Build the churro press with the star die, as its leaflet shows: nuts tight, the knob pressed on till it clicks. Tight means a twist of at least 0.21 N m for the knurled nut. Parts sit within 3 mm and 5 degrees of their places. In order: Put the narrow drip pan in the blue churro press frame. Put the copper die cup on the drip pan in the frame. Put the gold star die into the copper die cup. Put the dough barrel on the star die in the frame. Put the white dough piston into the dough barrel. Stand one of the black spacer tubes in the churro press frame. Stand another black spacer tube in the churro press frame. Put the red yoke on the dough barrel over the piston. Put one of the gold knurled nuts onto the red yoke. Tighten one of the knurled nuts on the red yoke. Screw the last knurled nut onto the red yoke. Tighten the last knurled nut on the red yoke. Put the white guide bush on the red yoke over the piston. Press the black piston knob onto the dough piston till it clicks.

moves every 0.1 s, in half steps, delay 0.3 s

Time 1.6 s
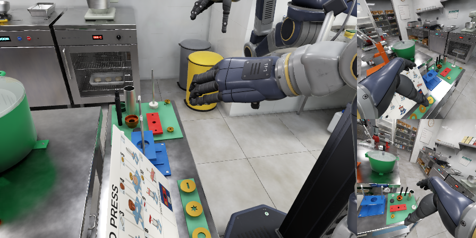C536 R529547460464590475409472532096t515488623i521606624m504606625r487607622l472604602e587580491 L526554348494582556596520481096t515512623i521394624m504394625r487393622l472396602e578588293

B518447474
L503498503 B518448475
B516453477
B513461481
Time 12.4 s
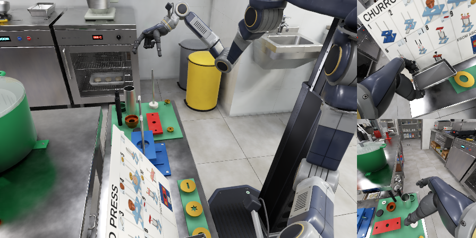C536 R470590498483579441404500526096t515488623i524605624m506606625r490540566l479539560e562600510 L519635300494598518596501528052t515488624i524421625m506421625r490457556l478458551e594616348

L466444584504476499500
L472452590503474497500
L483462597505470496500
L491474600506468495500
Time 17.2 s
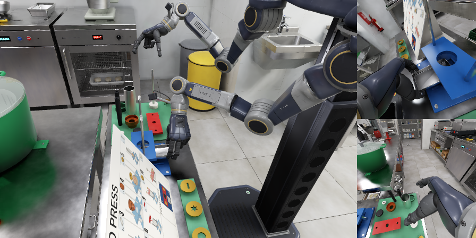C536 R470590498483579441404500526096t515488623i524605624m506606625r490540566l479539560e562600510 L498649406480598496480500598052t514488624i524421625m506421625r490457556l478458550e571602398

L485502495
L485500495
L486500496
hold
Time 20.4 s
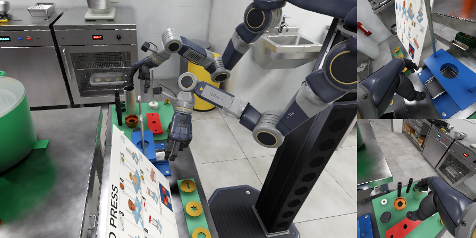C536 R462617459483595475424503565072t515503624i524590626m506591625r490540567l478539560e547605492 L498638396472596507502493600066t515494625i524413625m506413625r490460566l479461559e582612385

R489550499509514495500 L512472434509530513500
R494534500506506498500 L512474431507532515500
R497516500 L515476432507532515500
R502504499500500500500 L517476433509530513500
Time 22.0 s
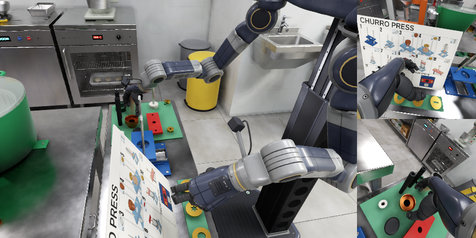C536 R456637455488599490437500578072t515503624i524590626m506591625r490540567l478539560e540603487 L514616340470574560586493551066t515494625i524413625m506413625r490460566l479461559e609615359

L525488471504520507500
L530488467505524509500
L527488467504520507500e452492459
L520492477502514506500e497502460
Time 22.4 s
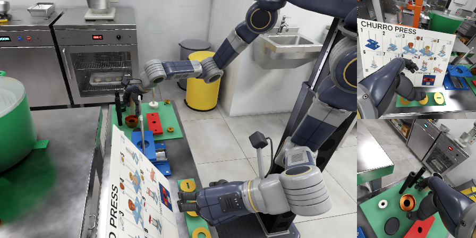C536 R456637455488599490437500578072t515503624i524590626m506591625r490540567l478539560e540603487 L519614335474570567592496540066t515494625i524413625m506413625r490460566l479461559e581615371

L513498491501506502500e507504478
Le502502493
hold
hold
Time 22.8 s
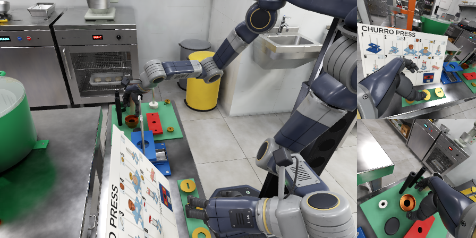C536 R456637455488599490437500578072t515503624i524590626m506591625r490540567l478539560e540604487 L524613329479567571596501527066t515494625i524413625m506413625r490460566l479461559e576614363

hold
hold
R502514499
R499532498
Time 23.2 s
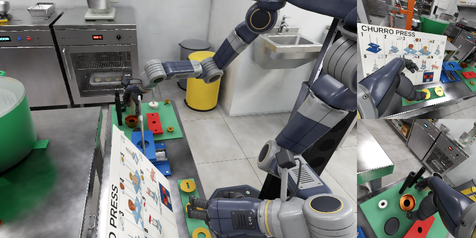C536 R456637455488599490437500578072t515503624i524590626m506591625r490540567l478539560e540604487 L524613329480567571596500527066t515494625i524413625m506413625r490460566l479461559e576614363

R497540497
R497538497
R497532497
R499524498
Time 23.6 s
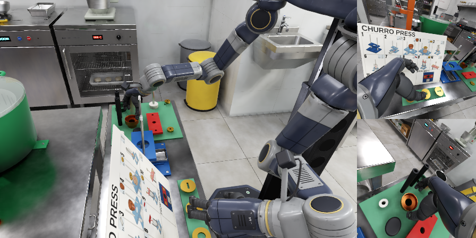C536 R456643454488599490437500578072t515503624i524590626m506591625r490540567l478539560e541605486 L524613329480567571596500527066t515494625i524413625m506413625r490460566l479461559e576614363

R502512499
hold
hold
hold
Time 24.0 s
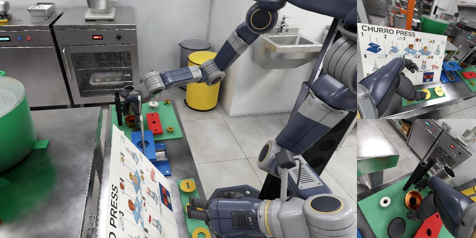C536 R455648454488599490437500578072t515503624i524590626m506591625r490540567l478539560e542605485 L524613329480567571596500527066t515494625i524413625m506413625r490460566l479461559e576614363

Rt500505500i500496500m500495500
hold
Rt500505500i500495500m500495500
Rt500505500i500495500m500495500
Rt500505500i500495500m500495500
Ri500495500m500495500
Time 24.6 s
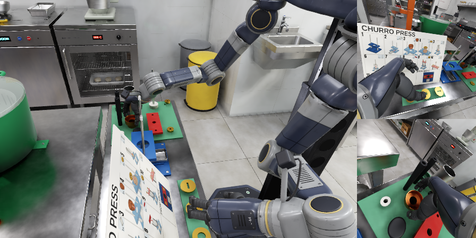C536 R455648454488599490437500578064t515507624i524587625m506586625r490540567l478539560e542605485 L524613329480567571596500527066t515494625i524413625m506413625r490460566l479461559e576614363

Rt500499500i500495500m500495500
Ri500499500m500495500
Rt500505500i500498500m500498500r500500499
Rt501516499i499496500m500496499r500500497l501501498
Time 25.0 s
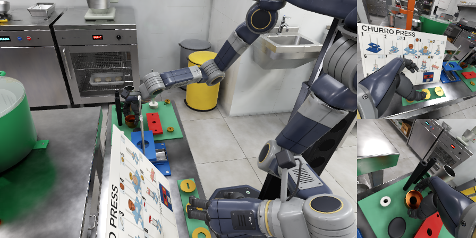C536 R455648454488599490437500578055t515510624i524581626m506581625r490540567l478539560e542605485 L524613329480567571596500527066t515494625i524413625m506413625r490460566l479461559e576614363

Rt501524497i499491499m500493498
Rt501523497i499490499m500491498r500500497l501500497
R501490502t501523496i499487498m500488497r500500497l500500498
R501476502r500500497l500500498
R500464500r500500497l500500498e487488506
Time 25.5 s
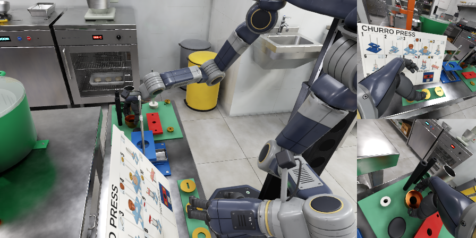C536 R455648454488599490437500578052t515513624i524581626m506580625r490540564l479540558e542605485 L524613329480567571596500527066t515494625i524413625m506413625r490460566l479461559e576614363

R503462500r500500497l501501498e485488507
R503472500
R501488502r500501497l500501498
hold
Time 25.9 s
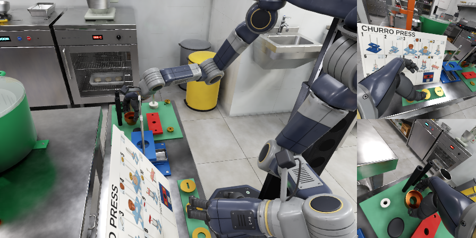C536 R455642454488599490437500578052t515513624i524580625m506580625r490540560l479540555e540604486 L524612329480567571596500527066t515494625i524413625m506413625r490460566l479461559e576614364

hold
R509478495r500501498l500501498
R520456486
R536446469
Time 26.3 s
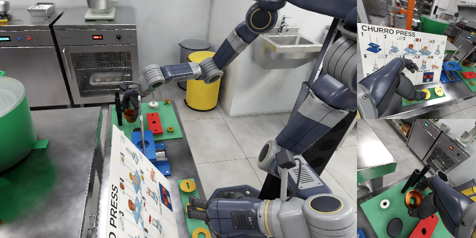C536 R455641454488599490437500578052t515513624i524580625m506580625r490541558l478541553e540604486 L524613329480567571596500527066t515494625i524413625m506413625r490460566l479461559e576614364

R553448452500498500500r499502499
R566454438500494500500e495502485
R571462432500490500500e496502483
R569470430502488499500e495502478
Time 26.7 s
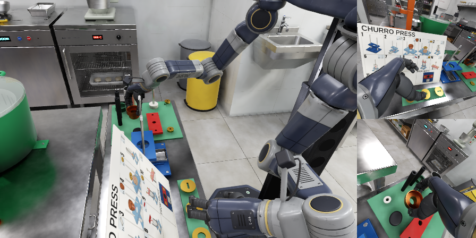C536 R462631447488599490437500578052t515513624i524580625m506580625r490542556l478542551e539604484 L524613329480567571596500527066t515494625i524413625m506413625r490460566l479461559e576614364

R570474427502488499500e491502471
R568478423500488500500e486500465
R563480420500488500500e483498459
R550482423500488500500e504510436
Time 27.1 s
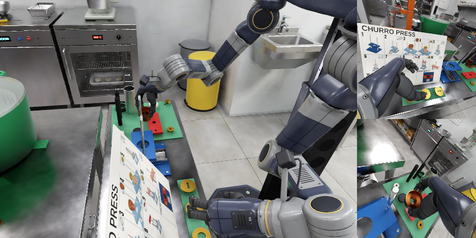C536 R477624432488599490431499572052t515513624i524580625m506580625r490543556l478542551e538605479 L524613329480567571596500527066t515494625i524413625m506413625r490460566l479461559e576614364

R537486429500490500500e537528413
R522492431502492499500e539524414
R491498428501494502500e501496431 L503498500
R460506434
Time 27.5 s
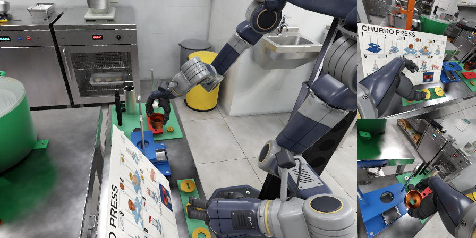C536 R488620416489599489425499566052t515513624i524580625m506580625r490543556l478542551e538606471 L524613329480567571596500527066t515494625i524413625m506413625r490460566l479461559e576614364

R438516464500498500500
R437522491
R457524502
R478518505
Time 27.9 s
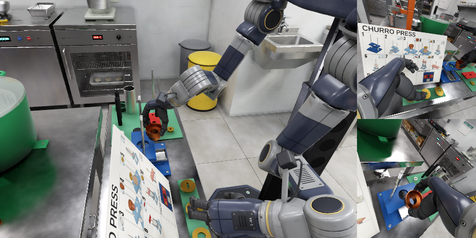C536 R481622402489599490423498564052t515513624i524580625m506579625r490543556l478542551e537605454 L524613329480567572596500527066t515494625i524413625m506413625r490460566l479461559e576614364

R493508504
R500500503
hold
hold
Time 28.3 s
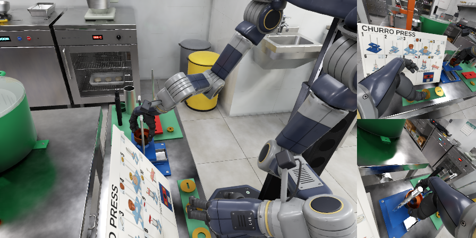C536 R475626402490599490423498564052t515513624i524580625m506579625r490543556l478542551e536604454 L524612329480567571596500527066t515494625i524413625m506413625r490460566l479461559e576614363

hold
hold
R501498504
hold
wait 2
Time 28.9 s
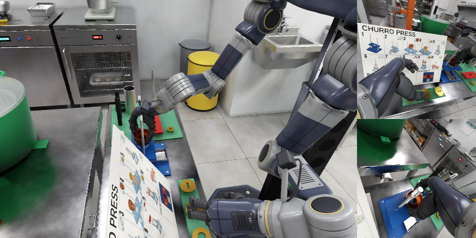C536 R475626402489599490423498563052t515513624i524580625m506579625r490543556l478542551e536604455 L524613329480567572596500527066t515494625i524413625m506413625r490460566l479461559e576614363

R501502502499500498500
R503506503
R503506503499500498500
R504506502
hold
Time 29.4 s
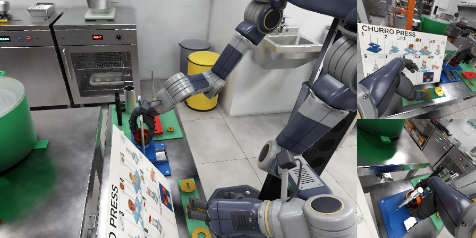C536 R475627402490599489423499563052t515513624i524580625m506579625r490543556l478542551e537604455 L524613329480567572596500527066t515494625i524413625m506413625r490460566l479461559e576614363

R501500502
hold
hold
R501502502
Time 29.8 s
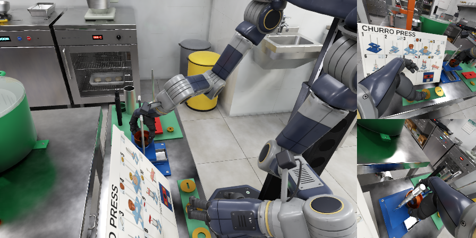C536 R475628402491599489423500563052t515513624i524580625m506579625r490543556l478542551e537605455 L524613329480567572596500527066t515494625i524413625m506413625r490460566l479461559e576614363

R501506502
R501508502t503523496
R501506502
R501504502
hold
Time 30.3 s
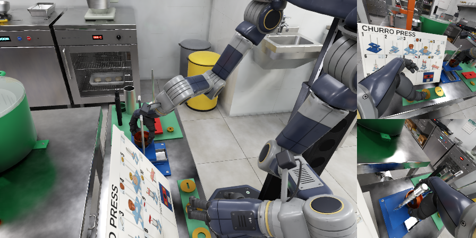C536 R475629402491599489423500563052t515513624i524580625m506579625r490543556l478542551e537605455 L524613329480567572596500527066t515494625i524413625m506413625r490460566l479461559e576614363

hold
hold
R503500503
R503506503
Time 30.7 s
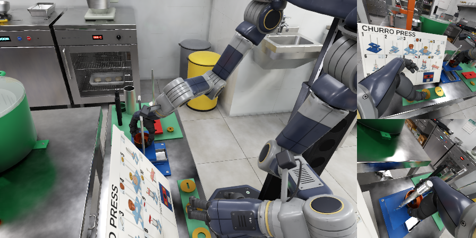C536 R475631402491599489423500563052t516513624i524580625m506579625r490543556l478542551e538605455 L524613329480567572596500527066t515494625i524413625m506413625r490460566l479461559e576614363

R503508503t500523496m500490498
R503508503
R501508502
R501506502
R503502500
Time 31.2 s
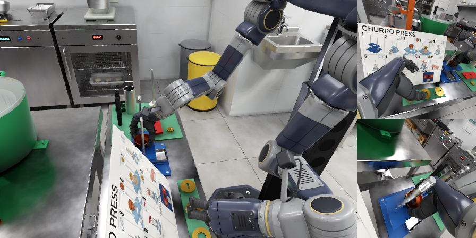C536 R475632402491599489423500563052t516513624i524580625m506579625r490543556l478542551e539606455 L524613329480567572596500527066t515494625i524413625m506413625r490460566l479461559e576614363

hold
hold
hold
R501498502t501512499i499494500m500494499 L499504511497496497500t501498500i500501500m500501500
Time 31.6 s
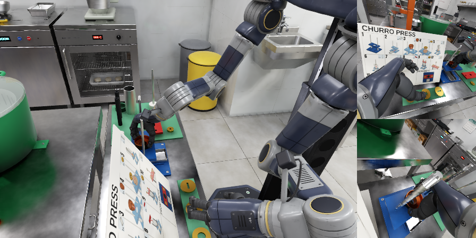C536 R475634402491599489423500563052t515513624i524580625m506580625r490543556l478542551e539606456 L524613329480567572596500527066t515494625i524413625m506413625r490460566l479461559e576614363

Rt500501500i500499500m500499500 L497508521492490494500t501494500i500504500m500503500r500499498l500499499
R503498503t500498500i500501500m500501500 L494514526487482488500t500499500i500501500m500501500r500499500l500499500
R503498503t500497500i500503500m500503500 L491518529483476483500l500500501
Rt500497500i500504500m500504500 L489520530481476484500m500499500r500500501
R501494502t500496500i500506500m500506500r500499502l500499501 L488520532480476486500i500499500
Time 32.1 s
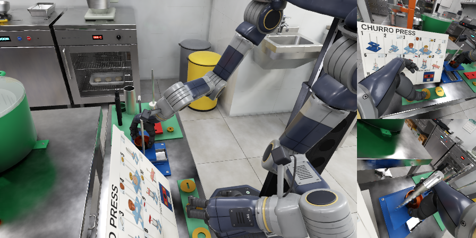C536 R475634402491599489423500563054t515511625i524581626m506580626r490543556l478542551e539606456 L523614331479570568595498533061t515491625i524415625m506414625r490460565l479461559e586616366

R501480502i500504500r501497503l500500503 L486524530480474486500
R501462502t500498500r500499505l500499504 L488526529481474484500
R501450502r500499504l501497504 L491526529480474483500
R501442502m501500500r500501505l501498505 L493528529480474483500
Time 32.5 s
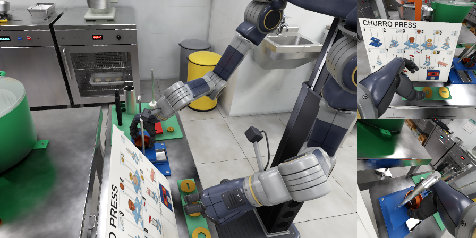C536 R475633402491599489423500563063t515507625i524586626m506585626r490542557l478541552e539606455 L520620337477582552586492550064t515493625i524414625m506414625r490459566l479461560e610615362

R501440502r500499505 L495530528481474484500
R503440500t500501500r500499504e472478492 L498530525481474484500
R503440500r500500502l500500502e469476492 L501532523480474483500
R500440503r500500501e474478488 L503532521480474483500
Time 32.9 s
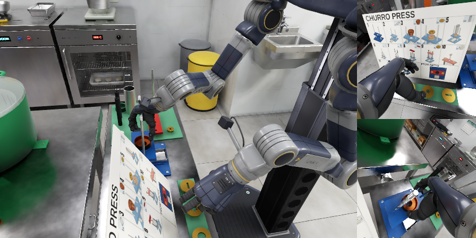C536 R475623402490599489423500563066t515506625i524587626m506587626r490541562l478539556e536604454 L518626342480591537575490565064t515493625i524413625m506414625r490459566l479461560e615614358

R500444500e491488474 L503530519481476484500
R500448500e523502446 L503526516483480486500
R498446510497498503500e534508442 L503526513484480487500
R488438529493494504500e511500472 L505528512484480487500
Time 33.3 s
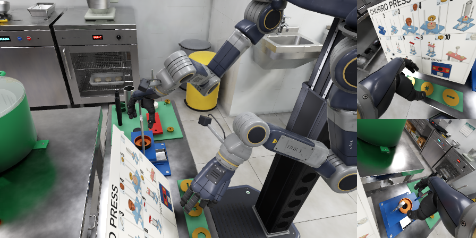C536 R475608402490599489423500563065t515507624i524587626m507587626r490540566l478539560e530599450 L518634347487597518558493581064t515493625i524413625m506414625r490459566l479461560e611615355

R476436552490490506500 L503526510487482488500
R473450579487490506500 L501520507489488491500
R478466595487490506500 L500512506493494495500
R485478602488488508500 L503504503
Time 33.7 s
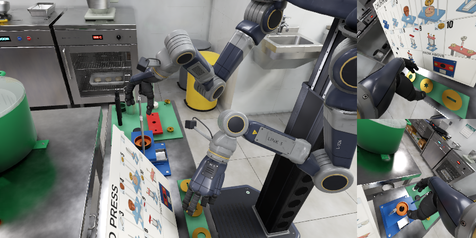C536 R472596406489598484421501561065t515507625i524587626m507587626r490540566l478539560e533599444 L519640349495600505544498590064t515493625i524413625m506414625r490459566l479461560e605616358

R492486604487488509500
R495492605485488507500
R497494605487488506500
R499498606488488508500
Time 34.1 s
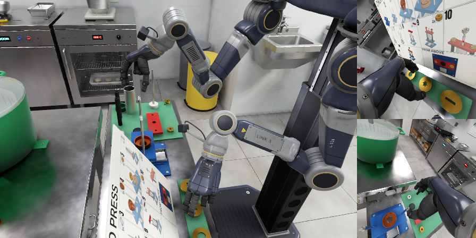C536 R467589427486595473415502553065t515507625i524587626m507587626r490540566l478539560e534603455 L519643350498600500540500592064t515493625i524413625m506414625r490459566l479461560e604616358

R502500607488488508500e523514551
R505500604487490506500e519508550
R505502604487490506500e515506539
R506504605485488507500
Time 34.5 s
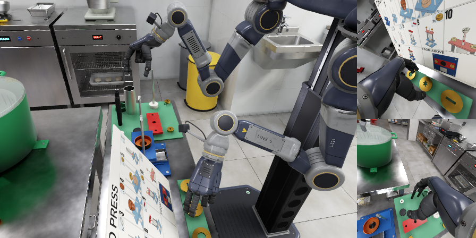C536 R466588449484591462411503545065t515507625i524587626m507587626r490540566l478539560e539607465 L519643350498600501540500592064t515493625i524413625m506414625r490459566l479461560e604616358

R507506604485488507500
R509506603487488506500
R509504597488490508500
R510504589490490506500
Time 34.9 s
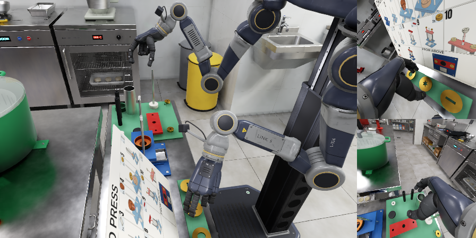C536 R467588473483586451407502536065t515507625i524587626m507587626r490540566l478539560e542608473 L519643350498600501540500592064t515493625i524413625m506414625r490459566l479461560e604616358

R509504572491492505500
R508504549494496502500
R506502529498498501500 L502500499
hold
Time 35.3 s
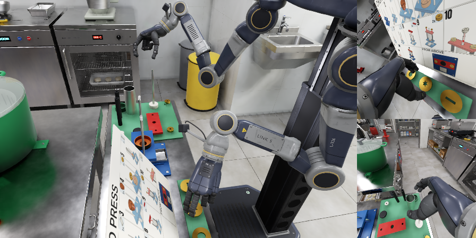C536 R469589493483580442404501528065t515507625i524587626m507587626r490540566l478539560e540605481 L519643350498600501540500592064t515493625i524413625m506414625r490459566l479461560e604616358

R501498502500500500500
hold
hold
R503498497
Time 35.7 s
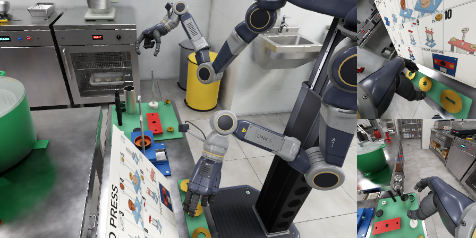C536 R469590499484579440404500527065t515507625i524587626m507587626r490540566l478539560e539604483 L519643350498600501540500592064t515493625i524413625m506414625r490459566l479461560e604616358

L503502500
L502514499
L502530499502498499500
L502538499
L500540500500500500500
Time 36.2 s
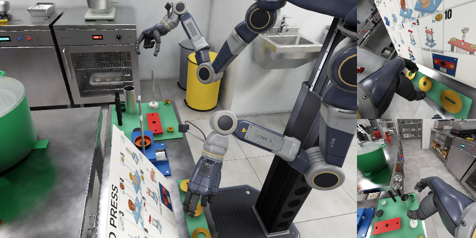C536 R469590499484579440404500527065t515507625i524587626m507587626r490540566l478539560e539604483 L519643350498600501540500592064t515493625i524413625m506414625r490459566l479461560e604616358

L500534500
L503524500
L503512500
L502504499
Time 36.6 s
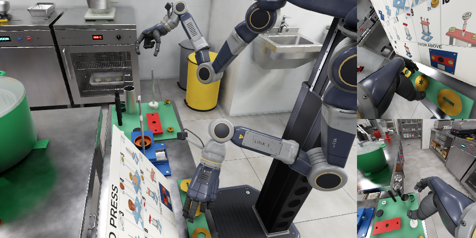C536 R469590499484579440404500527065t515507625i524587626m507587626r490540566l478539560e539604483 L518652350499600501539500592064t515493625i524413625m506414625r490459566l479461560e606616357

L502500499
hold
Lt500498500i500503500m500503500
Lt500496500i500505500m500505500
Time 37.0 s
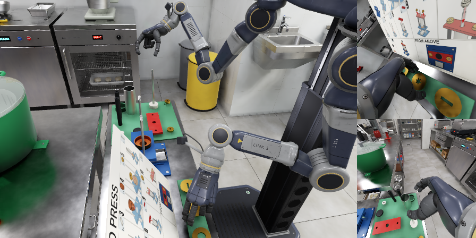C536 R469590499484579440404500527065t515507625i524587626m507587626r490540566l478539560e539604483 L518654350498600501539500592064t515493625i524413625m506414625r490459566l479461560e606616357

Li500505500
Lt500496500i500505500m500505500
Lt500496500i500505500m500505500
Lt500496500i500505500
Lt500496500i500505500m500505500
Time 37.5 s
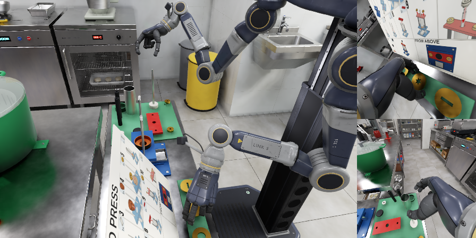C536 R469590499484579440404500527065t515507625i524587626m507587626r490540566l478539560e539604483 L518654350498600501539500592056t515490625i524418625m506418625r490459566l479461560e606616357

Lt500496500i500505500m500505500
Lt500496500i500505500
Lt500497500i500501500m501500500
Lt501492499i499502499m500501499r500500498l500499498
Lt501488498i499504499m500503499r500500497l501500497
